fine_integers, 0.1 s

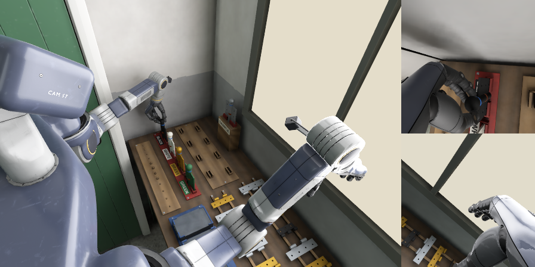R 581 -199 1259, 0 0 -100, 100 0 0, 96, tips 15 -12 123, 21 106 124, 4 106 125, -13 107 122, -28 104 102. L 484 582 988, 22 -34 -91, 49 -77 41, 19, tips 14 -29 124, 24 -64 125, 6 -63 126, -10 -40 63, -21 -39 57. Base. Camera 111 -338 1749, 42 63 -66, 83 -55 0
58141,-19862,125858,22213,22211,-47,9600,1495,-1207,12305,2111,10566,12424,395,10633,12532,-1254,10669,12163,-2815,10436,10223,48450,58150,98765,26288,7561,1630,1912,1367,-2894,12425,2374,-6351,12540,585,-6262,12557,-969,-4022,6345,-2074,-3894,5720,0,0,0

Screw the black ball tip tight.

58146,-19814,125869,22216,22213,-47,9600,1492,-1200,12307,2112,10562,12425,393,10631,12533,-1256,10666,12164,-2816,10434,10224,48503,58220,98746,26648,5934,1267,303,1767,-5794,11325,2174,-4951,12040,585,-4962,11957,-969,-4022,6045,-2014,-3922,5515,15,3,0
